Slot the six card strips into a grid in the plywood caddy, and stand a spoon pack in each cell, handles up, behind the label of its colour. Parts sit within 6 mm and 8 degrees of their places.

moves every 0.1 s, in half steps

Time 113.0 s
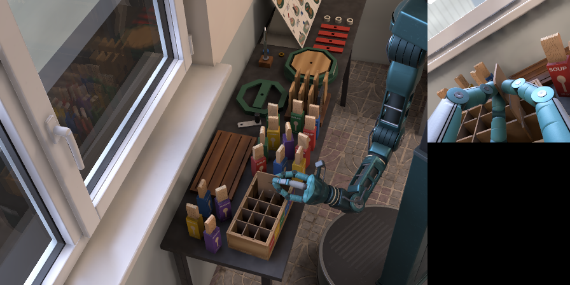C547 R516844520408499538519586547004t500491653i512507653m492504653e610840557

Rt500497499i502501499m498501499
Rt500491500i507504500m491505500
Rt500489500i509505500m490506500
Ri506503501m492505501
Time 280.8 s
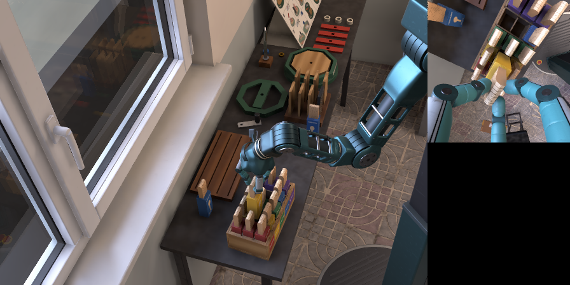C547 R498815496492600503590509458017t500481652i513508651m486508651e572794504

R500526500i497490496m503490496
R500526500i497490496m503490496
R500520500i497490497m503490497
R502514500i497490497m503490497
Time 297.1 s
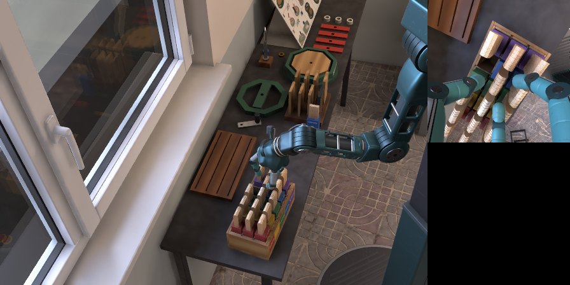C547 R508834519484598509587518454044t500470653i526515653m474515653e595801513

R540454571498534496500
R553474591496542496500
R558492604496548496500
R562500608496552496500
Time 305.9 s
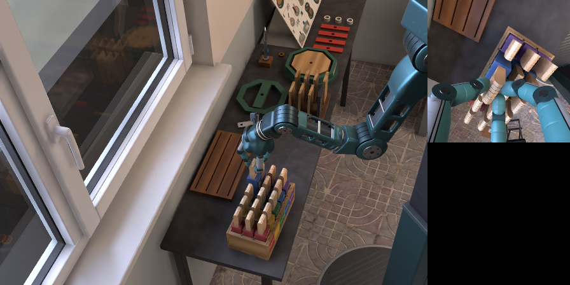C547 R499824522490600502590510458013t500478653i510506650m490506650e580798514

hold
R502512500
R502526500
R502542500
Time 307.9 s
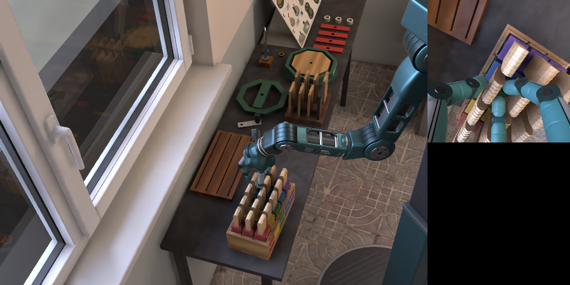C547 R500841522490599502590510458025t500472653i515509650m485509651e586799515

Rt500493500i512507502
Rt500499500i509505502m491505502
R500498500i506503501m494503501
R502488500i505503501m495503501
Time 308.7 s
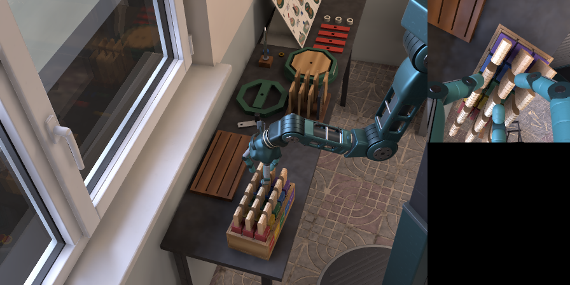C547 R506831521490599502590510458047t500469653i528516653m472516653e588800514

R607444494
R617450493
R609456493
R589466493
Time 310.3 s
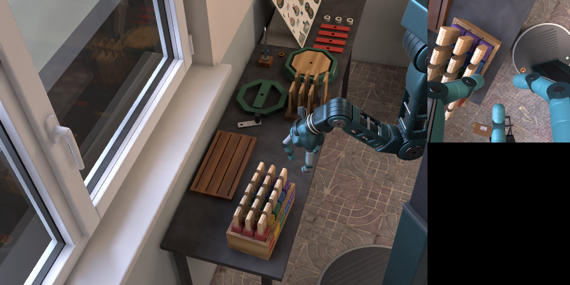C547 R534819520490600502590510458046t500469653i527516653m473516653e610802515

done
